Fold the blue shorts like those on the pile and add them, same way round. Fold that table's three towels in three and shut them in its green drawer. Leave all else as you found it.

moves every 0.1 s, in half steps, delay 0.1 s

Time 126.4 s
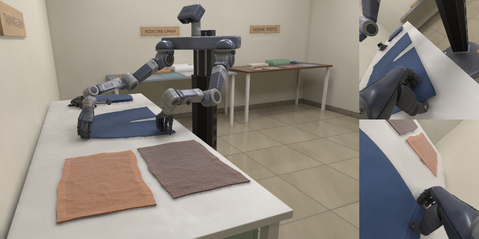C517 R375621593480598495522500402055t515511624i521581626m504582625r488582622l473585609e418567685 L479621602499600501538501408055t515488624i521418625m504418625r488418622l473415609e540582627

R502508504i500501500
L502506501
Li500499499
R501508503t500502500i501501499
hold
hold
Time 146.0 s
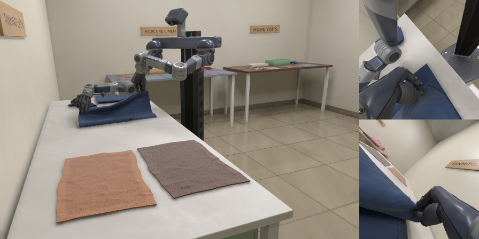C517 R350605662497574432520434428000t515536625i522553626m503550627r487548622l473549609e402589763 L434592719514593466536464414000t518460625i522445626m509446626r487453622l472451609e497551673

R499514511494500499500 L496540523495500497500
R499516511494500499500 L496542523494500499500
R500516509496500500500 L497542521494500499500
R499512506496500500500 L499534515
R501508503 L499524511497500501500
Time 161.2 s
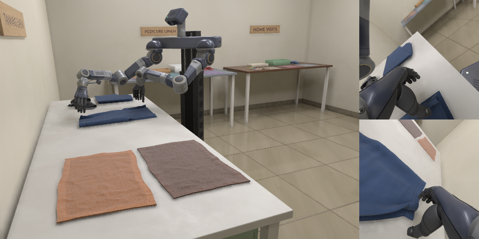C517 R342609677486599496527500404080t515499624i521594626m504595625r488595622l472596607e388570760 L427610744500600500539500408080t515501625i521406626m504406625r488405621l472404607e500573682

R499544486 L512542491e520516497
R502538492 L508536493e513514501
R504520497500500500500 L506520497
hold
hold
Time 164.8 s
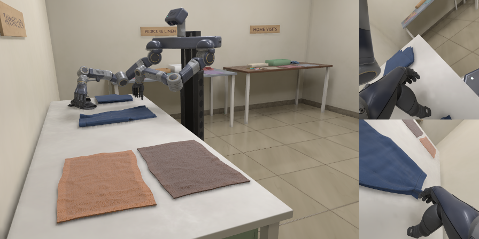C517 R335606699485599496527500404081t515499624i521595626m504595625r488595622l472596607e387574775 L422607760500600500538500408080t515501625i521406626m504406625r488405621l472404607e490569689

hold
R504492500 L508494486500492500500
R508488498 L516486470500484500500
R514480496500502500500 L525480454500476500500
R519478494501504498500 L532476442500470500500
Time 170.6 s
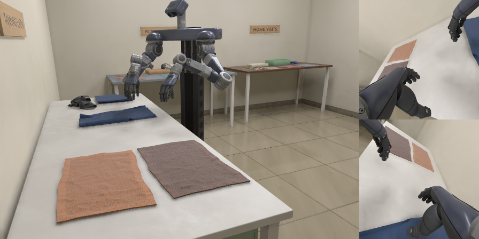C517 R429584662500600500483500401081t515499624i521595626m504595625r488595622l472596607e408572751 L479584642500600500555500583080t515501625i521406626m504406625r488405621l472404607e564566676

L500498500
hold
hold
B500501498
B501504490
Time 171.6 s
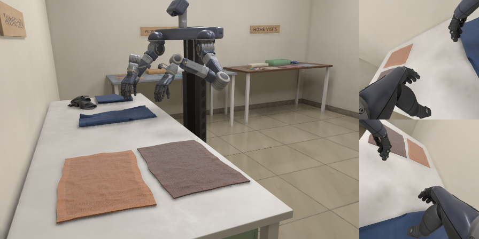C517 R421584667500600500472500404081t515499624i521595626m504595625r488595622l472596607e411573759 L468584641500600500564500577080t515501625i521406626m504406625r488405621l472404607e555566664

B506524434
B507526429
B508527425
B508528423
B508528422
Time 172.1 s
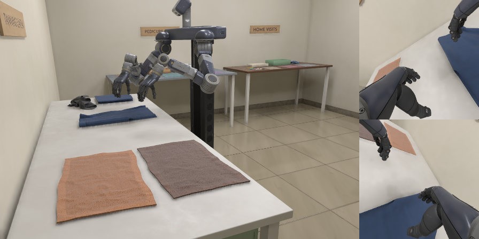C517 R405584682500600500448500415081t515499624i521595626m504595625r488595622l472596607e420573774 L444584645500600500582500557080t515501625i521406626m504406625r488405621l472404607e533566643

B508528423
B508527425
B508526429
B507524435
B506522442
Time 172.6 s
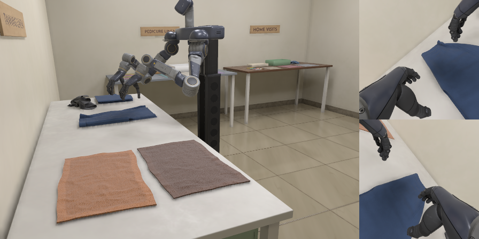C517 R393584702500600500426500433081t515499624i521595626m504595625r488595622l472596607e433573786 L420584656500600500595500531080t515501625i521406626m504406625r488405621l472404607e505566629

B505518449
L503498503 B504515458
B502511469
B501508479
B501504490
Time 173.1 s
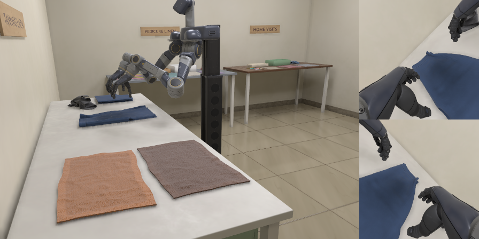C517 R389584715500600500416500446081t515499624i521595626m504595625r488595622l472596607e441573791 L408584665500600500599500515080t515501625i521406626m504406625r488405621l472404607e490566625

hold
hold
hold
hold
hold
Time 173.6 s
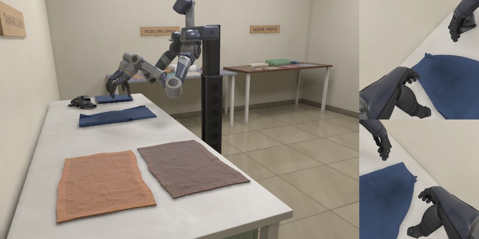C517 R389584716500600500415500447081t515499624i521595626m504595625r488595622l472596607e441573791 L407584666500600500599500514080t515501625i521406626m504406625r488405621l472404607e490566625

hold
E512502
E537505
E565508
E581510
E576509
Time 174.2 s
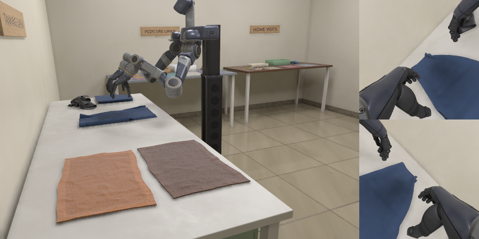C517 R389584716500600500415500447081t515499624i521595626m504595625r488595622l472596607e441573791 L407584665500600500599500514080t515501625i521406626m504406625r488405621l472404607e490566625

E551506
hold
hold
hold
hold
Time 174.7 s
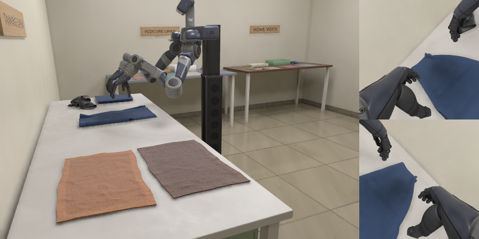C517 R389584716500600500415500447081t515499624i521595626m504595625r488595622l472596607e441573791 L407584665500600500599500514080t515501625i521406626m504406625r488405621l472404607e490566625

hold
hold
R502512498 L502512502
R502528496 L502528502
R502546494500502500500 L502546502500498500500
R502558494 L502558502500496500500
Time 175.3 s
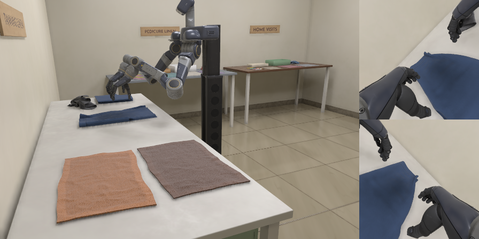C517 R389590715500600500415500447081t515499624i521595626m504595625r488595622l472596607e443575791 L407590666500600500599500515080t515501625i521406626m504406625r488405621l472404607e492570627

R502562492 L504562500
R502562494500502500500 L504562500500498500500e525522514
R502564496 L502564500e523520513
R502564498498502502500 L502564502500496502500e521522517
R502562498 L502562502
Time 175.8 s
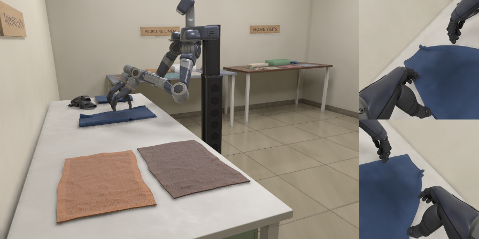C517 R389608713500600500414500448081t515499624i521595626m504595625r488595622l472596607e451581791 L407608666500600500598500518080t515501625i521406626m504406625r488405621l472404607e499577631

R502560500500502500500 L502558502
R502550502 L502548500
R502534500 L502536500
R502516502e502500504 L502518500
hold
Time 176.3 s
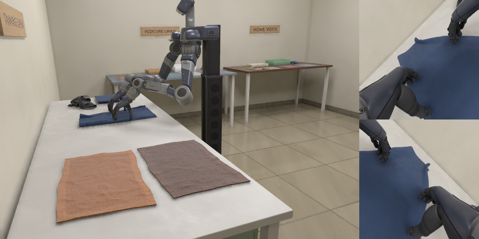C517 R389620713500600500414500449081t515499624i521595626m504595625r488595622l472596607e455584791 L407620666500600500598500518080t515501625i521406626m504406625r488405621l472404607e503580635

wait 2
R502500500
R502502500 L500502502
R502504500
R502504500 L502502500
R502504500 L502504500
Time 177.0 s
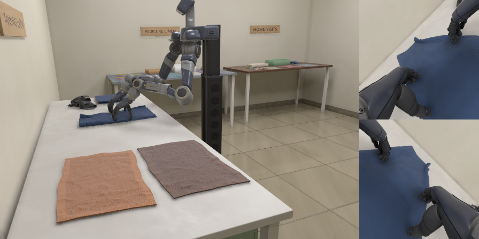C517 R389620713500600500414500449081t515499624i521595626m504595625r488595622l472596607e455584791 L407620666500600500598500518080t515501625i521406626m504406625r488405621l472404607e503581635

R502504502
R502506502 L502504502
hold
Rm501499500 L502504500
R502506500 L502506500m500500501
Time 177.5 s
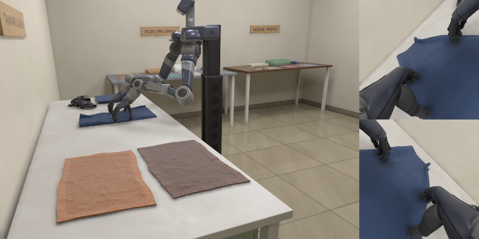C517 R389621713499600500414499449081t515499624i521594626m504594625r488595622l472596607e456584791 L407621666499600500598501518080t515501625i521406626m504406625r488405621l472404607e504581636

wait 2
Rm500500501 Lt501500499
R502508500 Lt501500500r500503500l500502501
Rt501501500 Lt500495501i500503500m500502500r500506500l500505502
Lt500492501i500504500m500503500r500506500
Lt500494501
Rt501502501 Lt500496500i500501500m500502500
Li500501500r500502500l500502500
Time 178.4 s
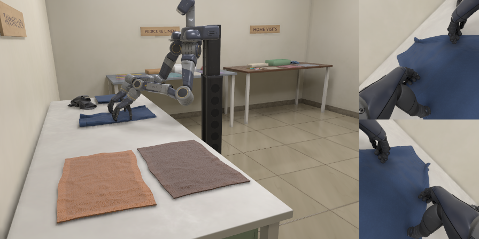C517 R389621713499600500414499449081t515498624i521594626m504594625r488595622l472596607e456584791 L407621666499600500598501518076t515498625i521408625m504407625r488411621l472409609e504581636

Rt500506500i500496499m500496500r500497500l500498501 Lt501495500i500502500m500502500
Rt500505500i500496500m500495500r500496500 Lt501480500i500510501m500507500r500502500l500501500
R502506502i500495500r500496500l500497501 Lt502464496i499519500m500512499r500502500
R504506502t500506500i500493500m500495500r500496500l500496502 Lt503455491i499525498m500515499r500503500l500502500
Rm500495500r500496500 Lt504461487i499525496m500517498r500508500l500508500
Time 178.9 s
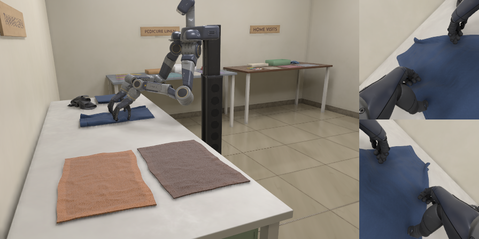C517 R389621713499600500414499449073t515502624i521590625m504591625r488590622l472592608e456584791 L407621666499600500598501518035t516469623i521421626m504417624r488414621l472411609e504581635

Rt500506500i500494500m500495500r500495500l500492501 L502506500t503471487i500526493m500519497r500515500l500516500
Rt500506500i500494500m500495500r500495500l500495501 Li500522493m500518497r500517500l500517500
Rt500506500i500494500m500495500r500495500l500497500 L504506500t501488495i500520494m500514498r500514500l500513500
Rt500506500i499494500m500495500r500495500l500497500 Lt500487494i499521494m500511499r500510500l500509500
Rt500506500i499494500r500495500 L504508500t500485493r500506500l500506500
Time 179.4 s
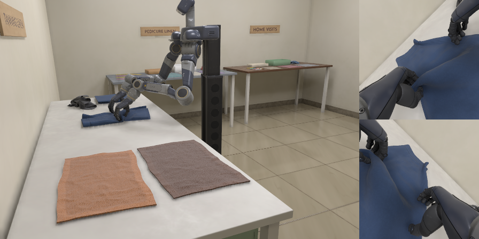C517 R389621713500600500414499449063t515507624i521583625m504585625r488583622l472585610e456584791 L407621666499600500598501518002t519452617i521434624m504436623r488433622l472432609e504581636

Rt500506500m500495500r500495500l500496500 Lt500483491i499521493m500510497r500506500l500505500
Rt500506500i500495500r500495500l500497500 Lt501482490i500522493m501510497r500505500l500504500
Rt500506500i500495500r500495500l500497499 Lt501481490m501511497r500505500l500504500
Rt500506500m500496500r500495500l500497500 Li500523492
Rt500506500i500495500m500496500r500495500l500496500 Lt501479488i499524491m500511496r500504499l501503500
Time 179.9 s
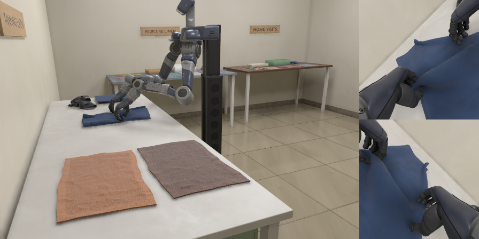C517 R389621713500600500414499449054t515511624i521579625m504581625r488576622l472579609e456584791 L407621666498600500598502518001t519453618i521436625m504438624r488439622l472438609e504581636

Ri500495500m500496501r500495500l500495500 L504508500t501478488m500512496r500504499l501503500
Rt500506500m500496501r500495500 Li500525490m500512495
Ri500495500m500496500r500495500l500496500 Lr500503500
Rt499505500i500495500m499495500r500494500l500495500 L504508498500498496500t501477487m501512495r500503500l500501500
Rt499505500i500495500m499495500r500494500l500495500 Lm501512495
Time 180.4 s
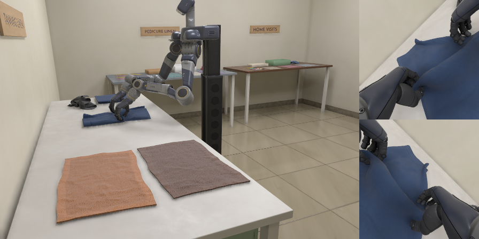C517 R389620713500600500414499449045t515515624i521574625m504576625r488567622l472572609e456584791 L407621665499600500598501519000t522453619i526437625m504439625r488443622l473442609e504581636

Ri500495500r500494500l500495500 Lt499476486
Rt500505500i500495500m500495500r500494500l500495500 Lm500512495l500501500
Rt500505500i500494500m500495500r500494500l500495500
Rt500506500i500494500m500495500r500494500l500495500 Lr500502500
Rt500506500i499493500m500495500r500494500l500494500 Lm500513495
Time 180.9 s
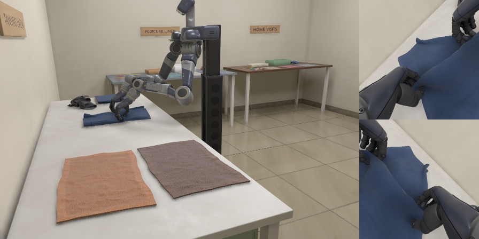C517 R389620713500600499414499449035t515519624i522569626m504570625r488558622l472564609e456584791 L407621665499600500598501519000t522453619i527438625m504440625r488444622l473443609e503581636

Rt500506500i499493499m500495500r500494500l501494500
R502506504t500506500i499492499m500495500r500494500l501494500 Lt498475486
Rt500507500i500492499m500495500r500494499l500494500 L504506504i493524490l500501500
Rt499507500m500495500r500494499l500495500 L504506502500500498500
Rt499508500i500494500m500495500l500495500 Li495526489r500502499
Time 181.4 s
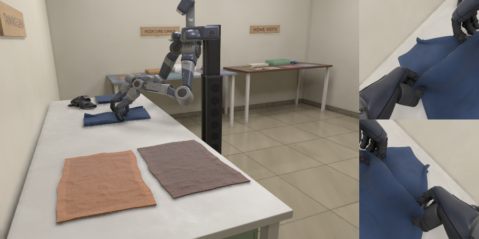C517 R389620713500600499414500449022t516525625i521561626m504563625r487549622l472555609e455584791 L407621666499600500598501518000t519452619i519436626m503441625r487445622l473444609e503581636

Rt499508500i500494500m500495500l500494500 L504508498t501475485m502512494
R500508502t499509499i500493499m500495500 Li502528489m502512494
Rt499504499i500491499m500495500 Ll500501500
R502508502i500492499m500494500
Ri499492499m500494499 L502508500m501513494r500502500
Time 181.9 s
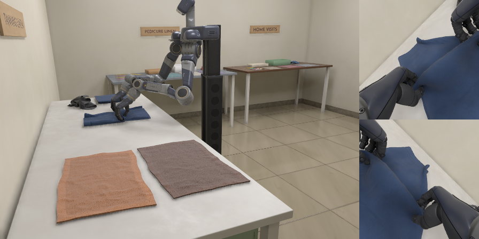C517 R389620713500600500414500449014t516527625i522555627m504557626r487547621l472549609e455584791 L407621666499600500598501518000t521452619i521437626m503441625r487446621l473445609e503581636

Ri499492498m500493499
Rt500514497m500496498
Rt502530490i499485494m501492496 Lt500474484
Rt505544480i498478489m501488493
R502506504t505546476i497475487m501487493
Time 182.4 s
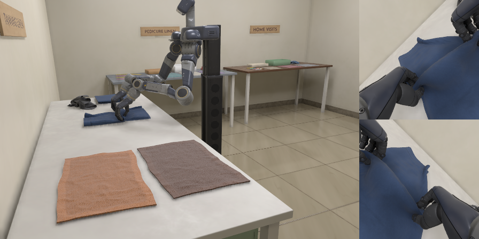C517 R389620713500600500414499449004t516533624i523551626m504553625r488547621l472549609e455584791 L407620666499600500598501519000t521452619i522437626m503441625r487446622l473445609e503581636

hold
R500508504t505542477i497474487
R500508506t505542477i497473486m503487494
R500508506
Rt505543477
Rm500486493
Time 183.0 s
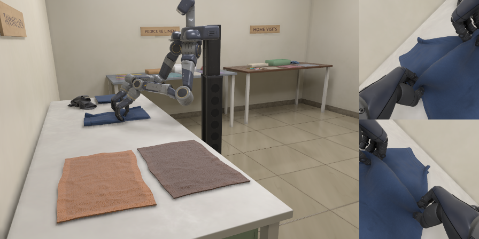C517 R389620713500600499414499449003t517534624i522552626m505553626r488547621l472549609e455584791 L407620666499600500598501519000t521452619i522437626m503441625r487446622l473445609e503581636

R502510504
hold
hold
hold
hold
R502508504
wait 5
R500510504
hold
hold
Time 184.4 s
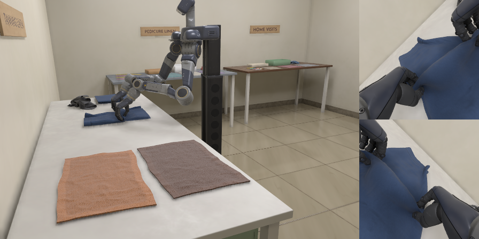C517 R389620713500600499414499449003t517535624i522552626m508553626r488547621l472549609e455584791 L407620666499600500598501519000t521452619i522437626m503441626r487446622l473445609e503581636

hold
R502508504
hold
hold
hold
R502510504
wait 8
R502502504 L504502500
R502494504500500500500 L504494500
R500484502500500502500 L502482500498500500500
R502472502 L502472500498500502500l500501500
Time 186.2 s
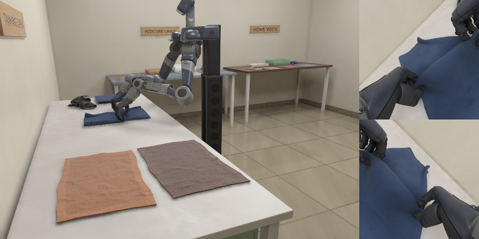C517 R389619713500600499414499449003t517535624i522552626m508553626r488547621l472549609e455584791 L407620666500600500598500519000t521452619i522437626m503441626r487446622l473445609e503581635

R502464502500500504500 L504466502500500504500i498528488
R502464502 L504464502
R502466502500500502500 L502464500498500502500
R502468502500500502500 L502466500498500502500m502513494
R500468502498500504500 L502468500t501473484
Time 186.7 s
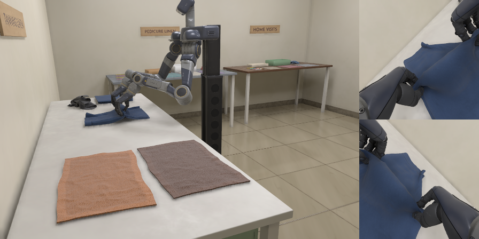C517 R389610713497600499414497449003t517535624i522552626m508553626r488547621l472549609e453583791 L407611666497600499598503518000t519453619i518437626m503442625r487447622l473446609e502579634

R502466502 L502468500500500502500e491488487
R502466504500500502500 L504466500498500504500e491488487
R502468502500500502500 L504466500i501529488r500502500e491490491
R502466502500500504500 L502466500498500502500e489490491
R502466502 L502466500500500502500e489490491
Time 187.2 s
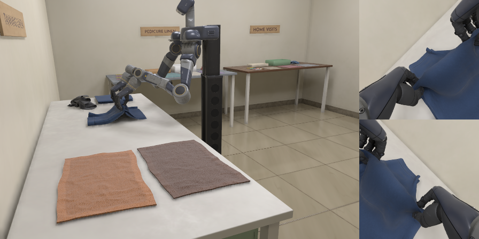C517 R389602713495600498414495449003t517535624i522552626m508553626r488547621l472549609e451581791 L407602666495600498598505518000t520452620i520437626m504441626r487447622l473446609e499576631

R502468502500500502500 L502468502500500502500t500472483i498529488m501514493l500501500e489490491
R502468502498500502500 L502468500498500502500
R502474502 L504472502498500502500
R502482502500500502500 L504480502
R502488502 Li497529487r500502499
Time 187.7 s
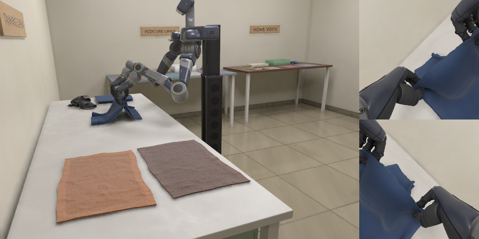C517 R389594713493600497414493449003t517535624i522552626m508553626r488547621l472549609e448579791 L408594666493600497598507518000t521453620i523437627m504441626r487448622l472447609e497574630

L502496500
hold
hold
hold
R502486502500500502500 L502486500500500504500
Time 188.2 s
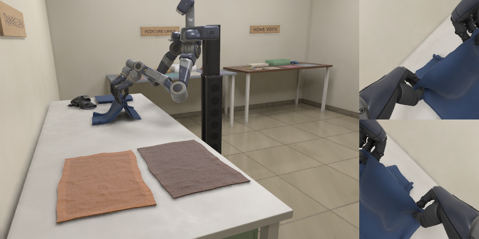C517 R389593713492600497414492449003t517535624i522552626m508553626r488547621l472549609e448579791 L408593666493600497598507518000t521453620i521437627m504442626r487448622l472447609e496574629

R502472502498500504500 L502470502500498506500
R502456504498500508500e484486505 L504454500498498508500
R502444504497500510500 L504444500495500510500
R504440504495500510500 L504442500495500510500e483478485
R504442504495500510500 L504442500497500510500
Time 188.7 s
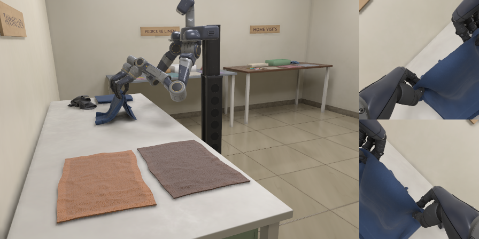C517 R389583714486599495415486450003t517535624i522552626m508553626r488547621l472549609e445576791 L407583666487599495597514518000t521453620i521437627m504442626r487449622l472447609e494571627

R502442504497500510500 L504442500497500510500
R502444504497500510500 L504442498495500510500
R502446504495500510500 L504444498495498510500
R504446502495500510500 L502446498495500510500
R504446502498508508500 L498448496497506510500e491474483
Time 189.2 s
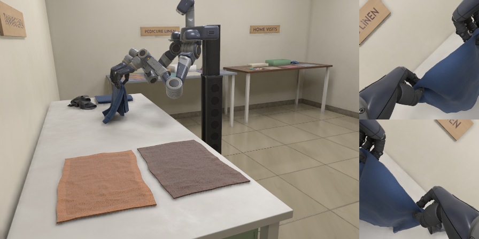C517 R389568714478597491417476450003t517535624i522553626m508553626r488547621l472549609e440572790 L408568666477597492596524518000t521453620i521437627m504441626r487449622l472447609e489566625

R506448500500514508500 L494448492498512508500
R508450494500518508500 L489448485498516508500
R508450493500518506500e470466474 L481450481498518508500
R511452491498518506500e470464470 L473452476500520506500
R513456491498518506500 L471454476500518506500
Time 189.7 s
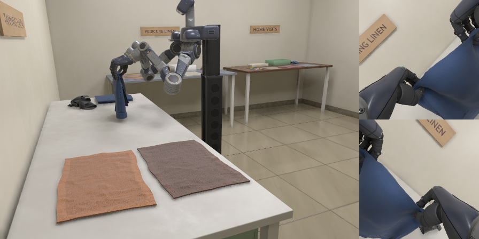C517 R390554712470595494412470462003t517535624i522553626m508553626r488547621l472549609e433564783 L404554662470595493595531504000t521452620i521437627m504442626r487449622l472447609e488559620

R510464493500516506500 L475462478500514506500
R508472496500512504500 L481472485498510506500
R506486500500506502500 L491484491498506504500
L498492496500502502500
hold
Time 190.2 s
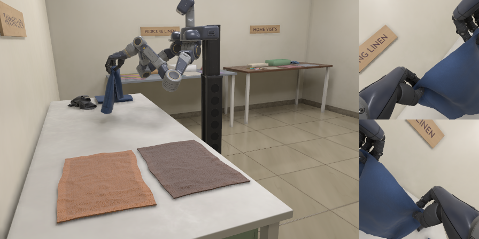C517 R392547710466594496410466472003t517535624i522553626m509553626r488547621l472549609e430560778 L398547659466594496594534493000t521452620i521437627m504442626r487449621l472447609e488556618

hold
hold
hold
hold
hold
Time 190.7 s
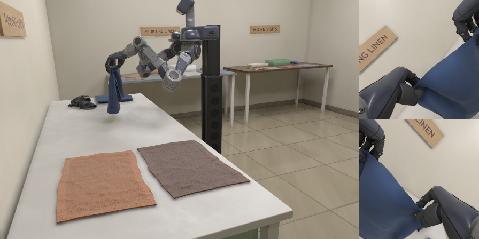C517 R392547710466594496410466473003t517535624i522553626m509553626r488547621l472549609e430560778 L398547659465594496594534493000t521452620i521437627m504442626r487449621l472447609e488556618

B500500498
B502499492
B504498483
B507497474
B509497465
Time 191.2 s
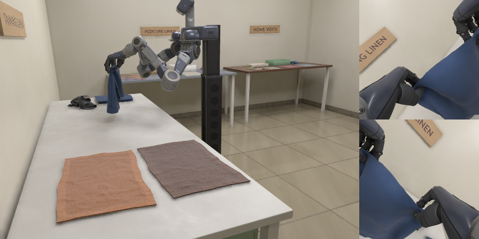C517 R390547715466594497409466476003t517535624i522553626m509553626r488547621l472549609e430560783 L395547663465594498593534490000t521452620i521437627m504442626r487449621l472447609e480556621

B510496457
B512494449
B514493442
B515493435
R501500506 B516492430
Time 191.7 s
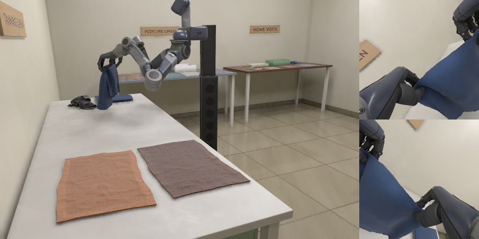C517 R382547743466594504406466493003t517535624i522553626m509553626r487547622l472549609e435560803 L376547691465594504590534473000t521452620i521437627m504442626r487449621l472447609e451556634

B517492426
B518491423
B518491421
B519491420
B519491420
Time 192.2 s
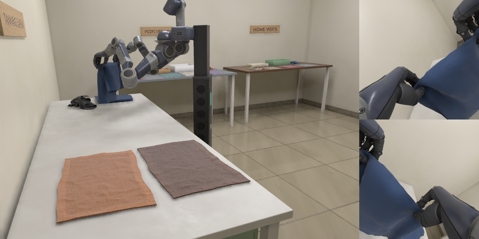C517 R380547787469594513408466521003t516535624i522553626m509553626r487548622l472549609e448559830 L360547739468594514578534448000t521452620i521437627m504442626r487449621l472447609e414556663

B518491421
B518491423
B517492427
B516492432
B514493437
